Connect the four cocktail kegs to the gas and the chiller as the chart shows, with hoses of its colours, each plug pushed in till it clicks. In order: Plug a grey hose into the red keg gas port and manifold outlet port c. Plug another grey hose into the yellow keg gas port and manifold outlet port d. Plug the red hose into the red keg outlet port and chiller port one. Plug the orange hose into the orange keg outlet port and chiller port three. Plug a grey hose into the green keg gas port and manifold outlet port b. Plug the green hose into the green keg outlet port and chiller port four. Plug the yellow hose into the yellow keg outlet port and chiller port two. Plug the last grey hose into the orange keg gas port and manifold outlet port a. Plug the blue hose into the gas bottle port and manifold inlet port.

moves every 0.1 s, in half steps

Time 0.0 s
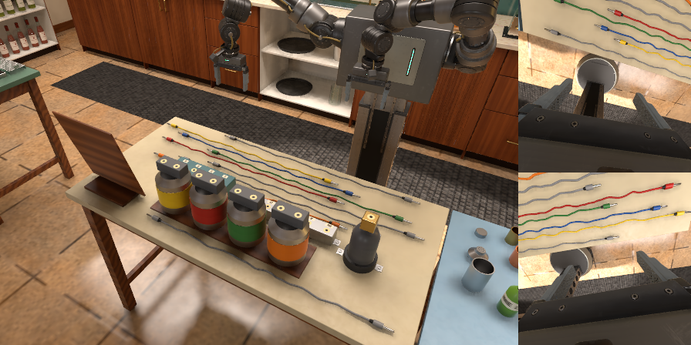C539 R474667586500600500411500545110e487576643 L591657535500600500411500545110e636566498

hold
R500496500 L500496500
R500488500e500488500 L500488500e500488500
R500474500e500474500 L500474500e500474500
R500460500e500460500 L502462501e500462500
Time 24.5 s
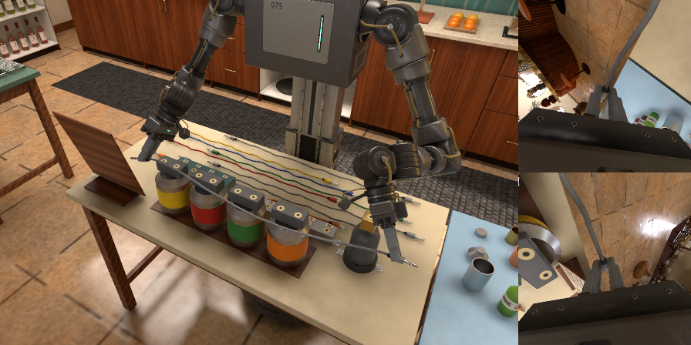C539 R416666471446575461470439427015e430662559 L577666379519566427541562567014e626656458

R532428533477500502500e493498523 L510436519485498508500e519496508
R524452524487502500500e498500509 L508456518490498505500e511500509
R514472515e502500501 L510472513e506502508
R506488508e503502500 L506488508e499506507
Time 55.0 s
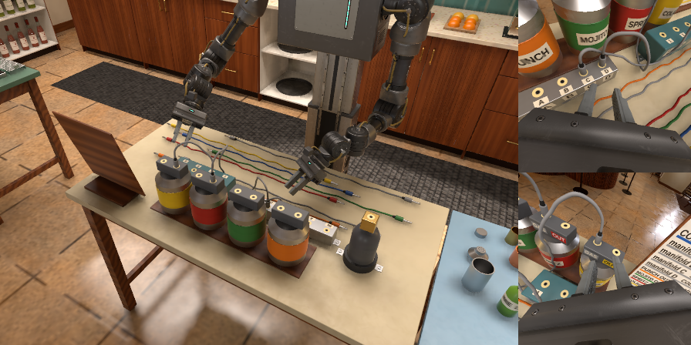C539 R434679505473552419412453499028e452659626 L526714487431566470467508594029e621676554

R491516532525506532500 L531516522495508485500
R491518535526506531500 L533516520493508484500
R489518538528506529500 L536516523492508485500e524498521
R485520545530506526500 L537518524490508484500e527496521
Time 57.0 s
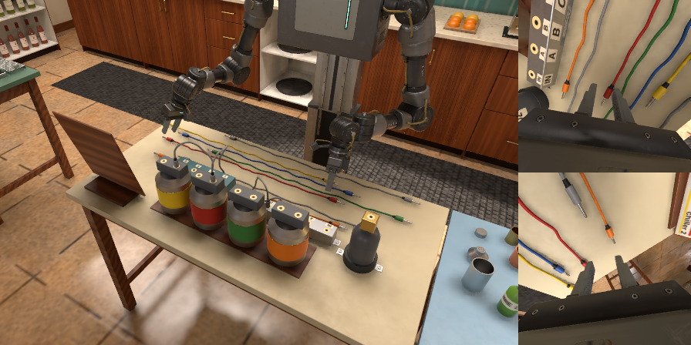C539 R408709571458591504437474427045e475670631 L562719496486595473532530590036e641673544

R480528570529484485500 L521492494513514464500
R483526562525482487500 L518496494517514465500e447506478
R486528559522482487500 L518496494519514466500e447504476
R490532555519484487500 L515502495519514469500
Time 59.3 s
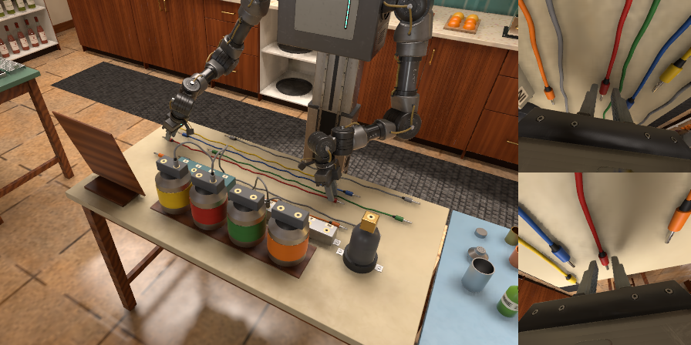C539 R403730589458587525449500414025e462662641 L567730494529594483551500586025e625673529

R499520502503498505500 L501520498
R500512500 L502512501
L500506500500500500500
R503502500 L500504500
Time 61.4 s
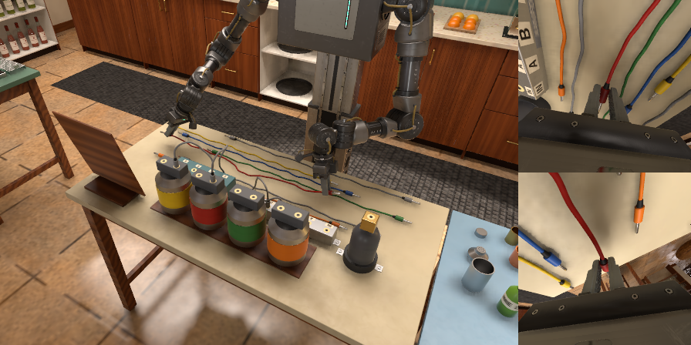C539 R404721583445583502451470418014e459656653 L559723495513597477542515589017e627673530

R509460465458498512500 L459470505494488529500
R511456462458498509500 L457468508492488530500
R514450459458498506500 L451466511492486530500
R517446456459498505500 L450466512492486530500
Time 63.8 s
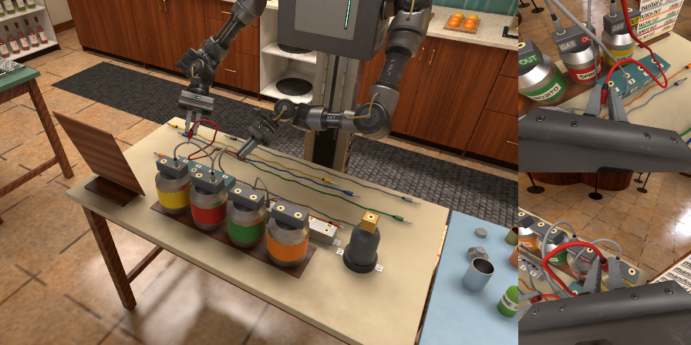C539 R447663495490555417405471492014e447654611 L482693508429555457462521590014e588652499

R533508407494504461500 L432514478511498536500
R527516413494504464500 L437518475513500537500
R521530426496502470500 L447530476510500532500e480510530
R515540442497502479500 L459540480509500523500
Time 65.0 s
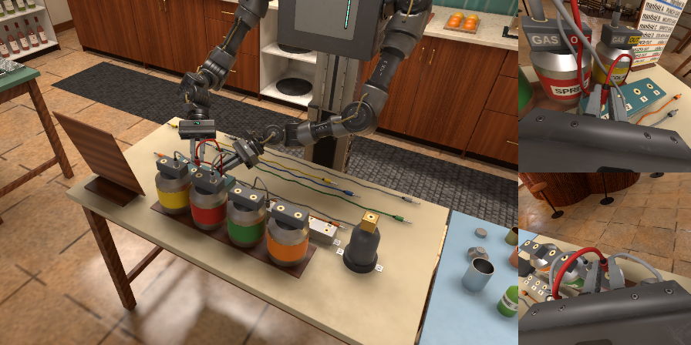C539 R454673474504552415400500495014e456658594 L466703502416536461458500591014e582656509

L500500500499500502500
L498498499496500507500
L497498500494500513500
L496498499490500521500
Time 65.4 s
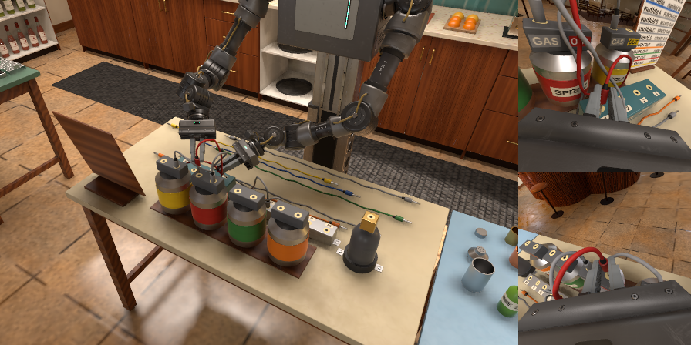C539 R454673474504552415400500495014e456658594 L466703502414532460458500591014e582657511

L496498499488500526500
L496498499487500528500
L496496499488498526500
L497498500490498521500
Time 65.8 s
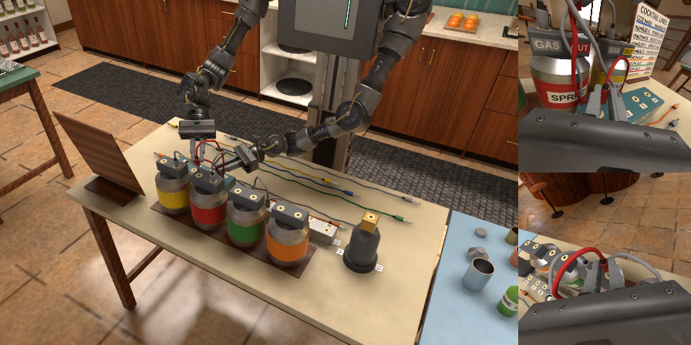C539 R454673474504552415400500495014e456658594 L464702502410513458458500591014e578660520

L499498502494500516500
L500498500
hold
hold
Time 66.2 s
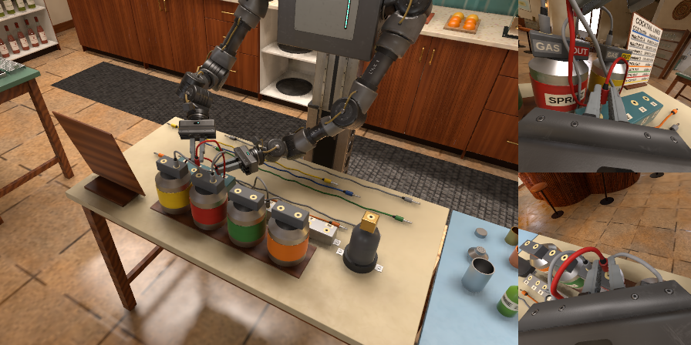C539 R454673474504552415400500495014e456658594 L464702502409506458458500591014e576661525

R501504498 L501502498
R501510498 L498504499
R501514498
R501514498
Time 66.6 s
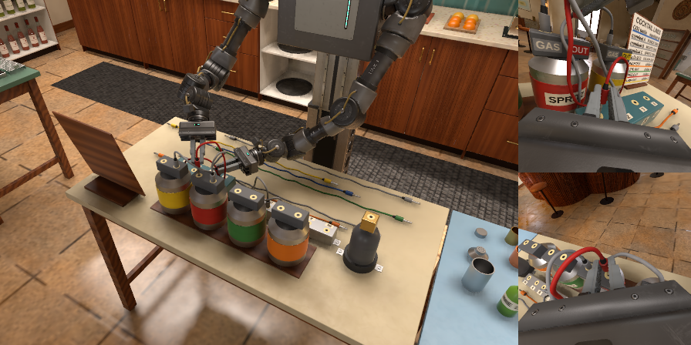C539 R454675474504552415400500495014e456658594 L464702502409506458458500591014e576661525

hold
hold
R500502500
hold
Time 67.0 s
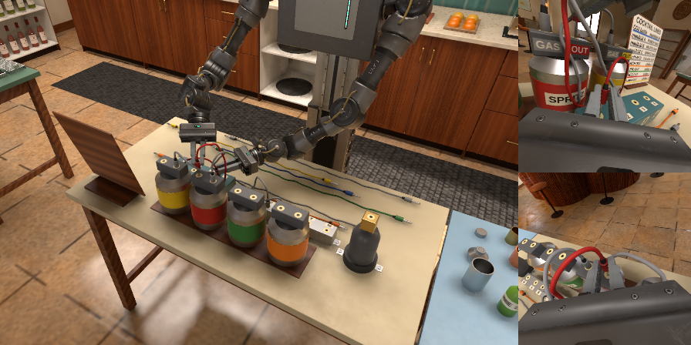C539 R454676474504552415400500495014e457658594 L464703502409506458458500591014e576661525

hold
hold
hold
Le493496496
hold
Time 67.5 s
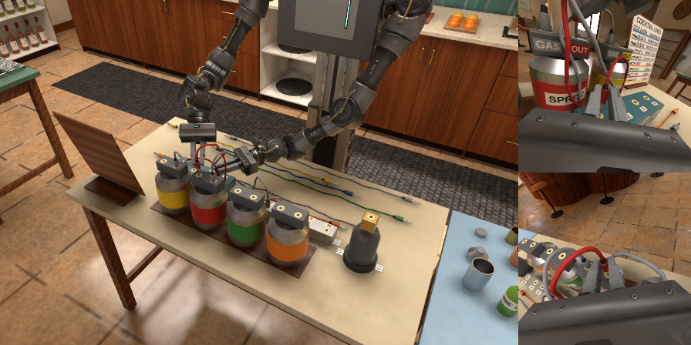C539 R454676474504552415400500495014e457658594 L464703501409506458458500591014e575660525

Le489490491
L498502499500500497500
L497502497501500496500
R501502498 L497506500502500494500
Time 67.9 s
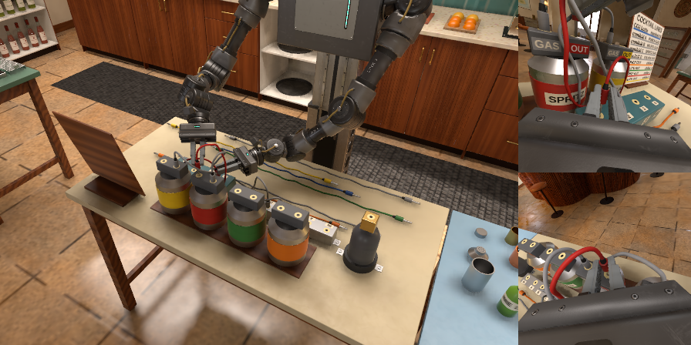C539 R454676474504552415400500495014e457658594 L464703501409508458458500591014e574659523

L498508499
R502502501 L498510499
R500504500 L500510500501500498500
R500504500
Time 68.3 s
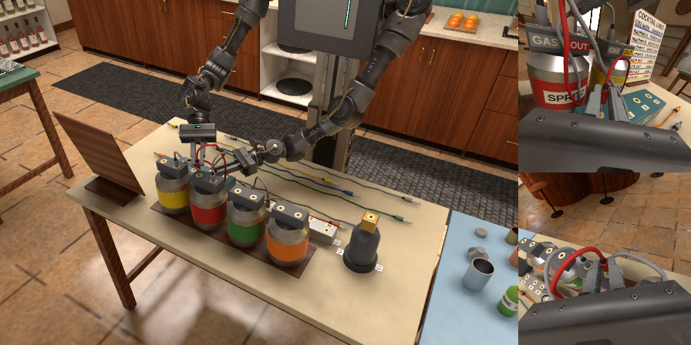C539 R454677474504552415400500495014e457658594 L463704501410509458458500591014e573659524

L502506501
hold
hold
hold
hold
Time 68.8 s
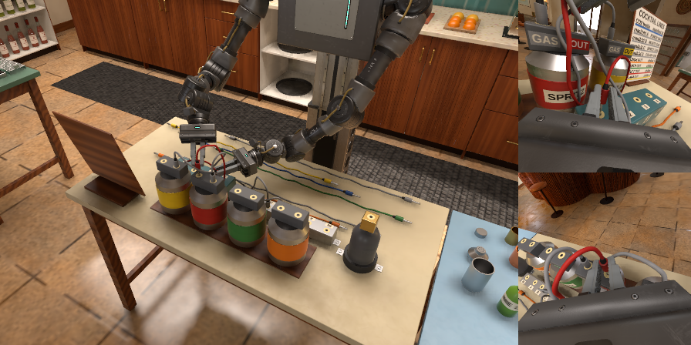C539 R454677474504552415400500495014e457659594 L463705501410509458458500591014e573659524

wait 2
R500504500 L506502502
R500508500 L509502505
R501512498 L512504505
R501514498 L513506506503500497500
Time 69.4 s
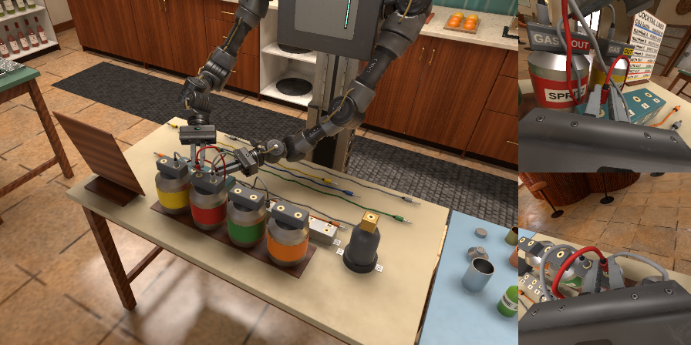C539 R454678474504552415400500495014e457659594 L464705502410509458458500591015e574659524

R501516498 L513508506502500494500
R501520498 L512510505504500493500
R501524498 L507512504505500491500
R501528498 L506516502506500490500
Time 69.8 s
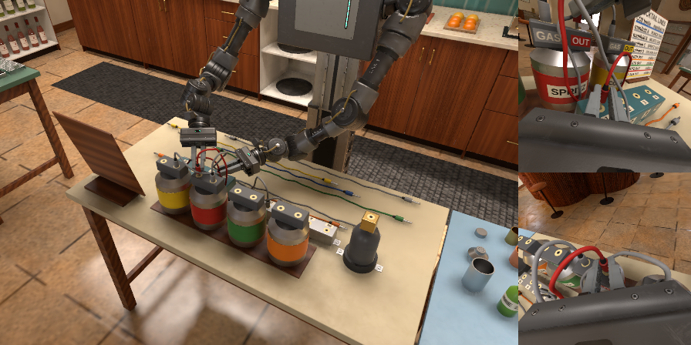C539 R454680474504551414400500496014e458659595 L466706502410513458458500591015e576659521

R501534498 L504516501507500485500
R501542498 L503518500508500481500
R501534498 L498514499511500478500
L498512499511500478500
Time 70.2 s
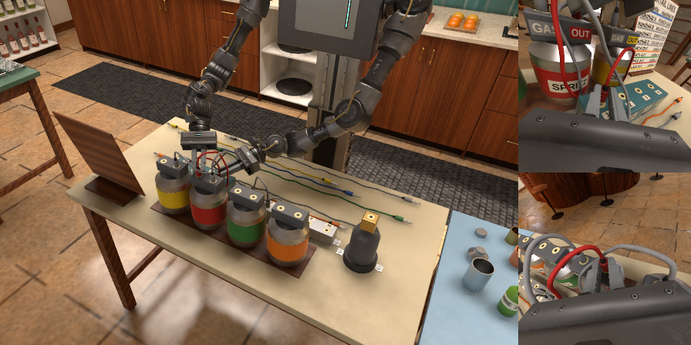C539 R454683474504550413400500496014e459660596 L466707503412525459457500590015e578658517

R501512498 L500512500511500478500
R501500498 L500510500510502479500
R501498498 L500510500507502485500
hold
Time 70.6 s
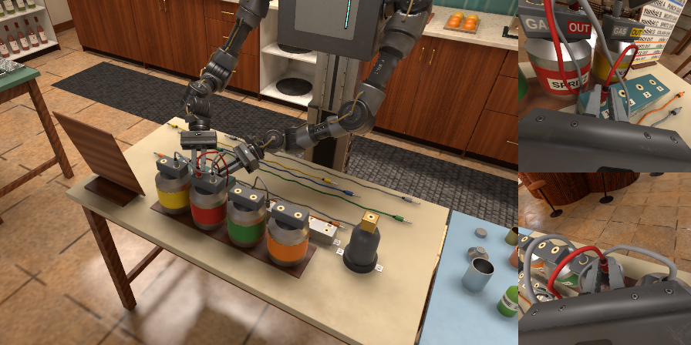C539 R454683474504552415400500496014e459660595 L466708503415535461458500591015e579656511

hold
L503506500500500500500
L503504500499500502500
L503508500499500502500
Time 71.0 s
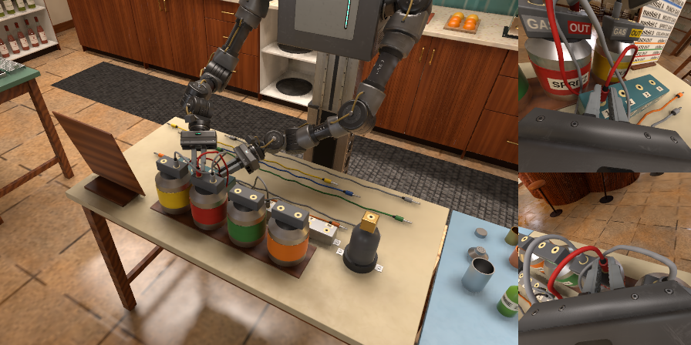C539 R454683474504552415400500496014e459660595 L466708503414533460458500591015e580657512

L502512501499500502500
L502520501
L500526500
L500532500
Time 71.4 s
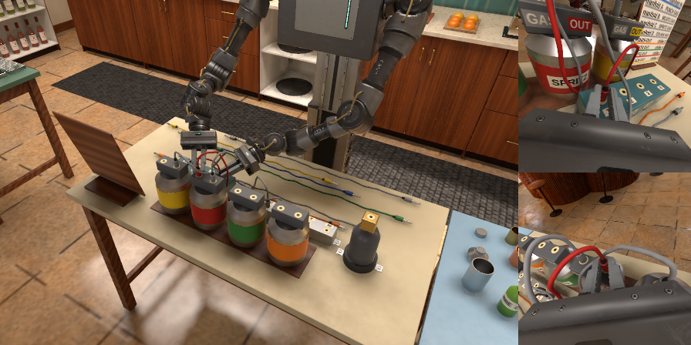C539 R454683474503552415400500496014e459660595 L466710503414531460458500591015e579657514

L500530500
L500526500
L500524500
L500512500
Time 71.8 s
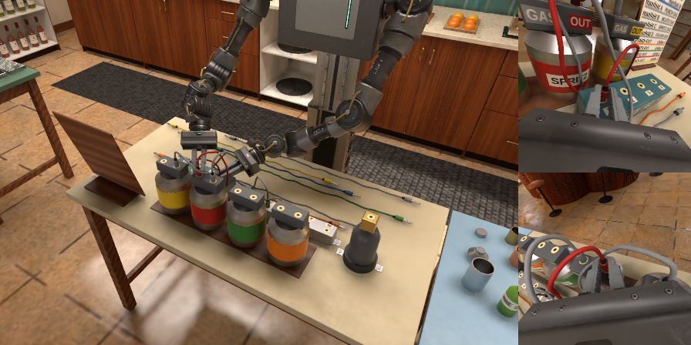C539 R454683474503552415400499496014e459660595 L466710503413529460458500591015e578658516

L500500500
L500496500
hold
hold
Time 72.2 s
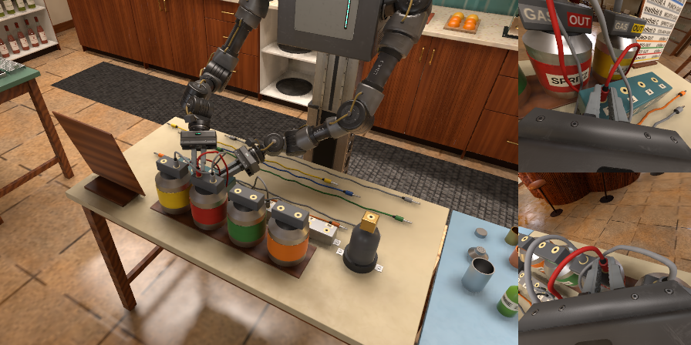C539 R454683474504552415400500495014e459660595 L466710503414533460458500591015e579658514

hold
R500498500500500500514 L500496500499500502514
hold
hold
L502500501500500500500
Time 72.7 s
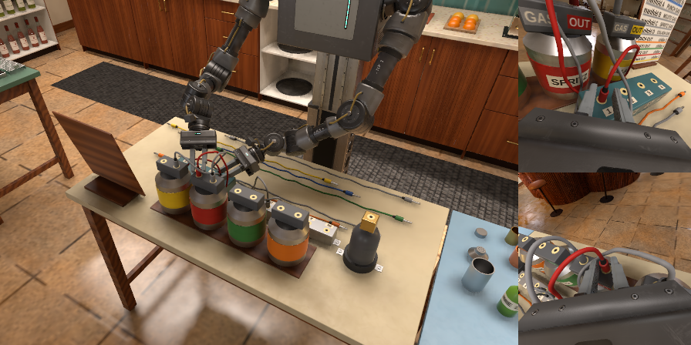C539 R454682474504552415400500495028e459660595 L466710503414532460458500591029e579658514

hold
hold
R502496504 L506498502
R501488514 L516490506e513498482
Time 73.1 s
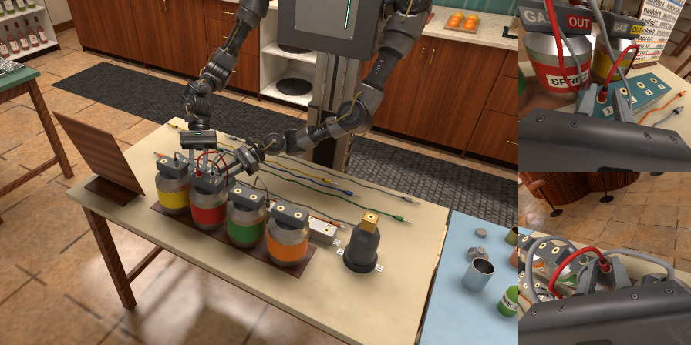C539 R454682474504552415400500495028e459660595 L466710503414532460458500591029e579658514

R500472531499500502500 L535478514
R497456550499502504500 L553464524498500496500
R494452556498506514500 L562458529496502489500
R491460548496510526500 L555458528491502479500
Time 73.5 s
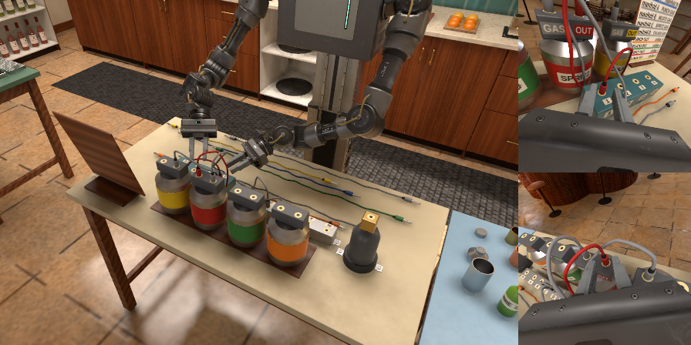C539 R453675482500552414400496497028e456660602 L475704507415535460458502591029e587658507

R490474536497512534500 L546466521489504472500
R485482529500512537500 L538474517488506468500e507476461
R482488530504514538500 L539478513487508466500
R480490533507514538500 L542480512486508464500
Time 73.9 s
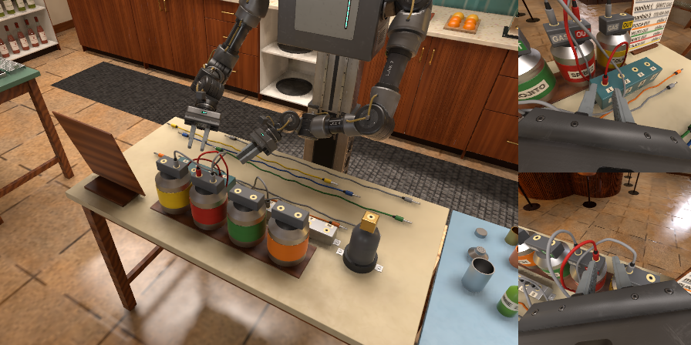C539 R450671489481549415404472505028e459662610 L484698511422548460464517592029e591654499

R479494540511512536500 L548480512487508463500
R474496546517512536500 L553482509487510463500
R470502551524510531500 L558486503489510461500
R463508555529510528500 L562492498489510461500
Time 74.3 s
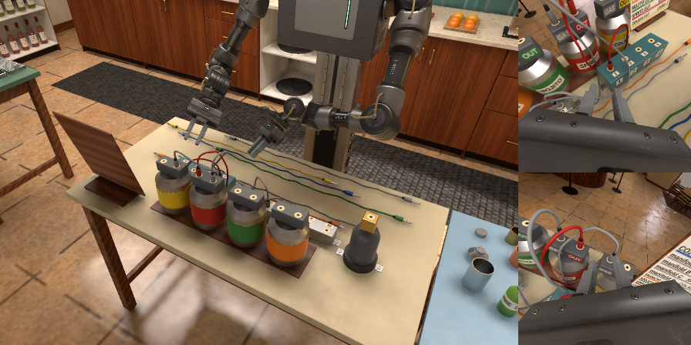C539 R445670497463552423414450508028e458663614 L494695513433563460476533591029e594650493

R457514556530506523500 L566496491490512462500
R455520559534504519500 L567502484492512464500
R452524562538502517500e494498519 L569508478493512465500
R454528563539500513500e531520513 L569512475495512466500
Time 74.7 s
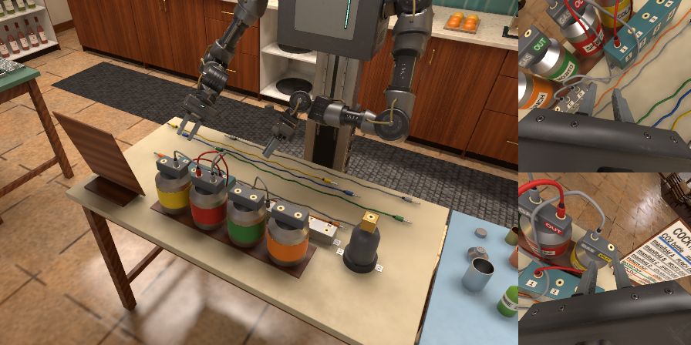C539 R437674509453562437422438497028e454660618 L507694510447575461493542590029e606656497

R454532563539498510500e568540503 L570516468495512466500
R454536563540496505500e584546491 L569520462496510468500
R454540563541494504500e582540478 L566522457496510470500
R451542563541492501500 L566524454498508472500
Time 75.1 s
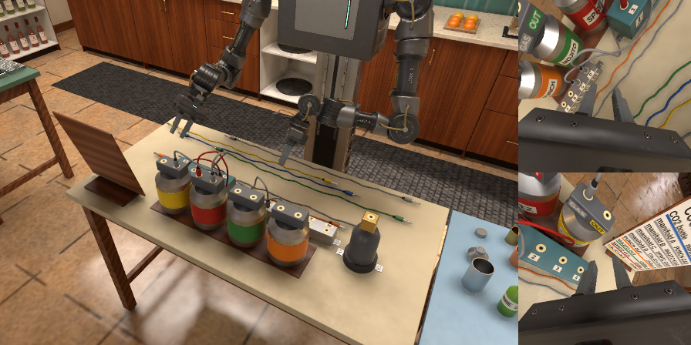C539 R428680521452574454425437478028e469668617 L521698503461584462509544589029e618667513

R454546560540492500500 L563524451498508472500
R455546559540490500500 L563526448501508472500
R456544557540488500500 L561526447501508472500
R459546557539488497500 L561526447502508473500
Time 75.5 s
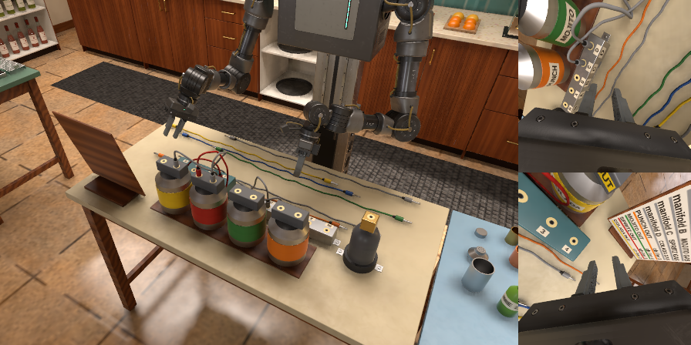C539 R419690533455585472428447456028e476671612 L534703493476590465523541588029e622672525

R460546556538486496500 L560524446503508471500
R462546554536486494500 L557526446503508471500
R464546551536484494529 L557526446505508470505
R465548549536482494500 L555524445506506471500
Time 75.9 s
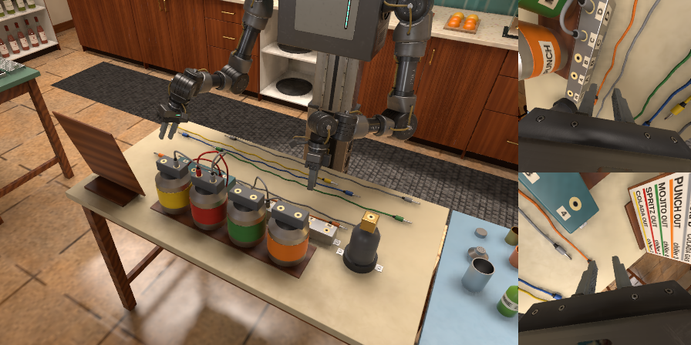C539 R412699544460591490431463438029e474670611 L546709483492594468536533587029e621673529

R468548549535480493500 L554522446509506468500
R470546548535480490500 L554522449510506467500
R472546545533480489500 L553522451512506465500
R475548542532478490500 L552522452513506466500
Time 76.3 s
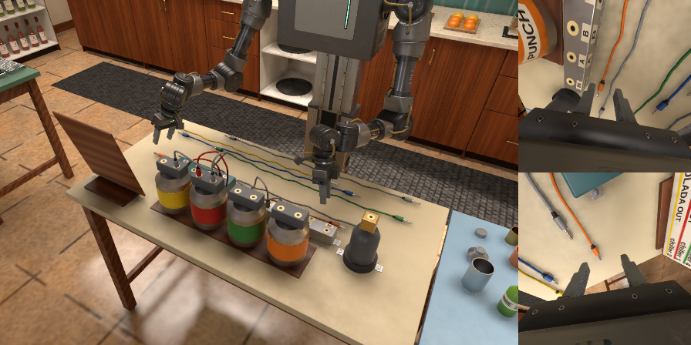C539 R405708553466594507440483422057e468667610 L556713472512596475545518587034e616672525

R479552537526480491500 L549526455515506468500
R481556534522484493500 L544530461513506472500
R488552524514488493500 L529532472508504481500
R495538512 L515530486
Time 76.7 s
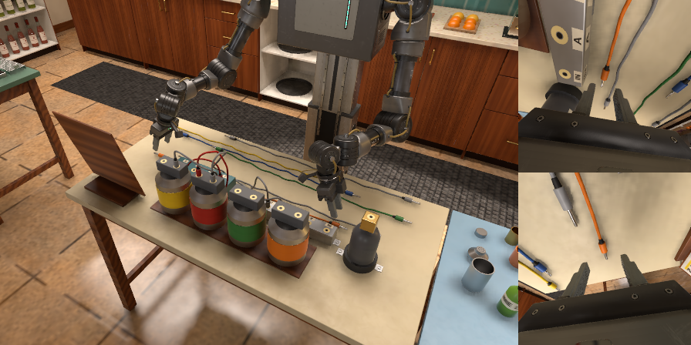C539 R401719560469593518449499414057e461664612 L564719465529594482550501586034e613669518

R500524503501498498500 L505522497
L502510501500500500500
hold
hold
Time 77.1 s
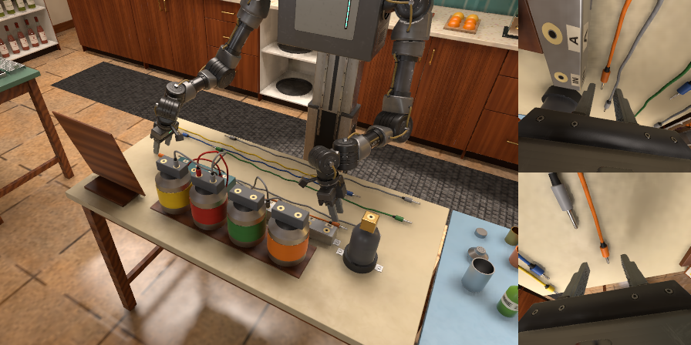C539 R401722560470594518450500414057e460664612 L565722464530594483551500586034e613669517

hold
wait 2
R500510497505500507468 L497512500497500495491
R497522497507500514500 L496524502492502488500
R494534500510500519500 L494534500489502482500
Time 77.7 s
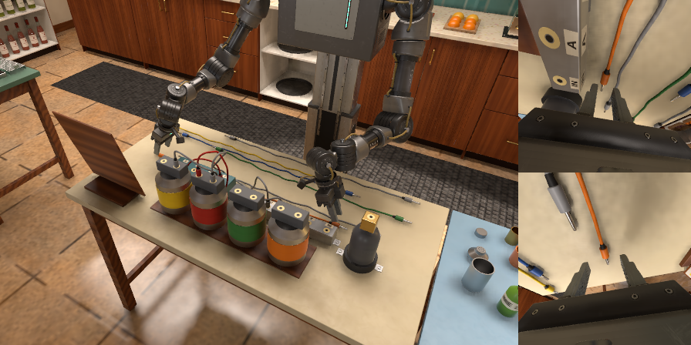C539 R401724560466592520450500414047e458662613 L565724464533592480551500586025e612668515

R494536500510500516500 L494536500489502482500
R497534500508500512500 L497534500492502485500
R497528500505500510500 L500528500495502490500
R499518502502500507500 L501520498
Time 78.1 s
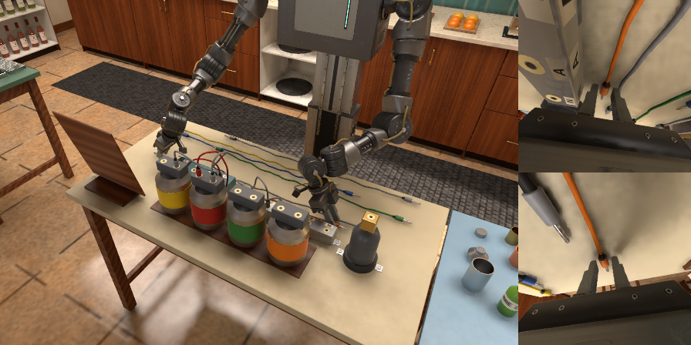C539 R400731560457587525449500414025e453659613 L564731464542587474552500585025e609665511

R500512503 L501512498498500499500
R500506500 L500506500
hold
hold
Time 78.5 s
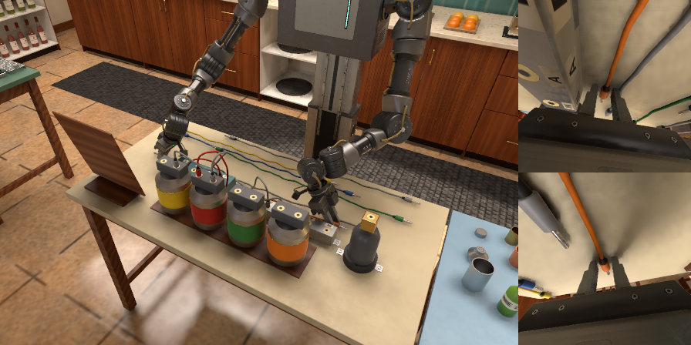C539 R400732560456586526449500414025e452659612 L564732464543586473552500585025e608665510

R500502500500500500475 L500504500502500501476
hold
hold
hold
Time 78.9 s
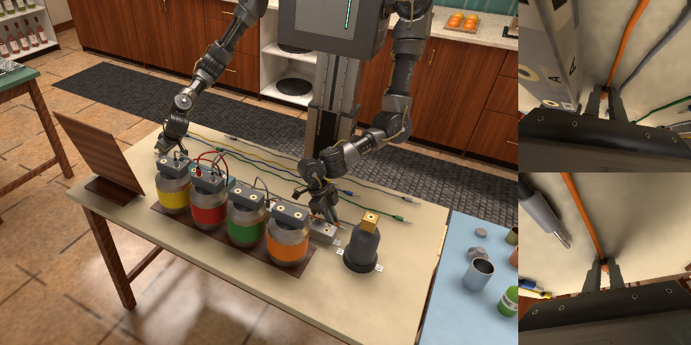C539 R401732560456586526449500414014e452659612 L564732464542587474552500585015e608665510

L500504500
hold
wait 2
R498488499 L500490500
R500472500 L502474501500500503500
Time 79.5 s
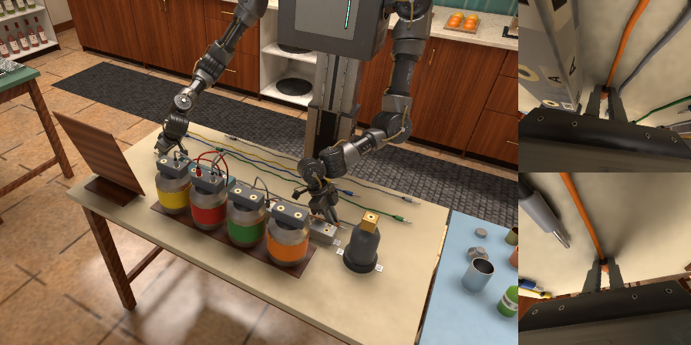C539 R400732560456586526449500414014e452659613 L564732464542587474552500585014e609665510

R505450507493504502500 L503452508498496511500
R510436516486508507500 L506438518495494522500
R513436525481512510500 L509440526492490530500
R516450530480514511500 L512452529491488535500
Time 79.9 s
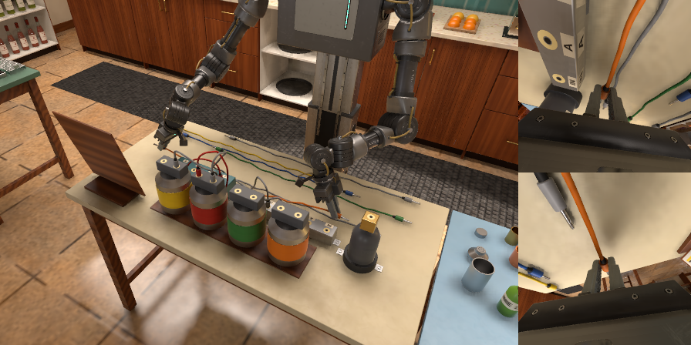C539 R402721562454586521446491416014e455661621 L565721467532591473548509587014e617668515

R518466531477514512500 L514468530490486536500
R518474531475514510500 L512474532492486538500
R521474531474514509500 L511474533490486539500
R525470529472514508500 L510468532490484539500
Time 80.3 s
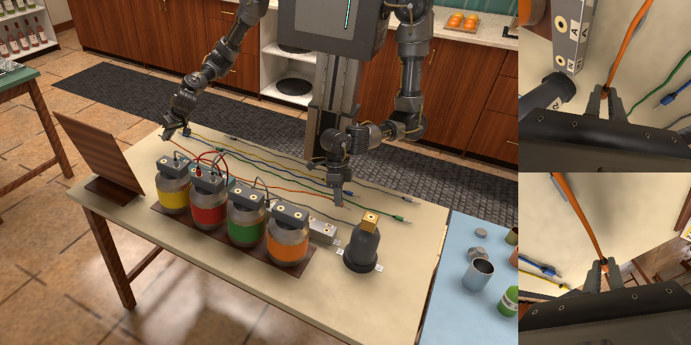C539 R406715568449586511439474425014e460662634 L567715473510595469536525590014e629672527

R529468522472512508500 L505464525490484536500
R532472512471512506500 L496462517490484536500
R537478503469510505500 L484460507490484536500
R541482495468510504500 L473460498490482536500
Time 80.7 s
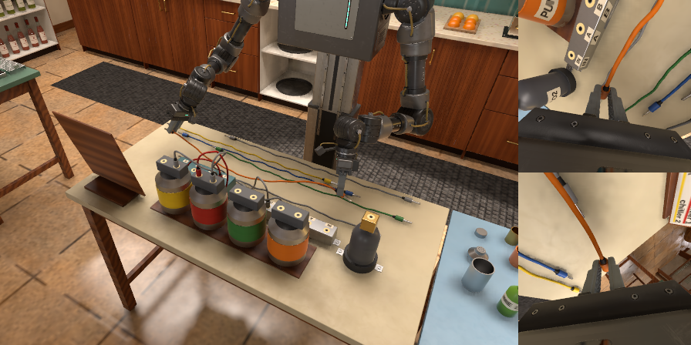C539 R412709571446584498435457437014e463660646 L566708477491592463518538591014e638672535

R546484484467508501500 L462460492490482536500
R549488476466508500500 L456460486490482536500
R554492465464508496500 L447460478490482536500
R555492458463506494500 L440460472490480536500
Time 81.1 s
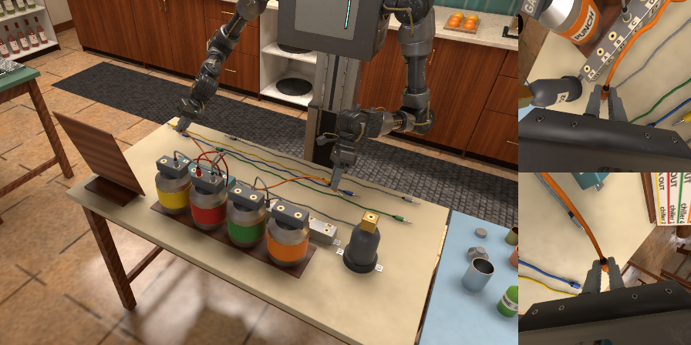C539 R421706567445582482432444453014e456653654 L558700475474585455496546589014e639672535

R556494448461504487500 L431460467491480535500
R551494444462502486500 L428462464493482533500
R548494438462502480500 L426462466494484532500
R536488439463502482500 L435462465495484527500
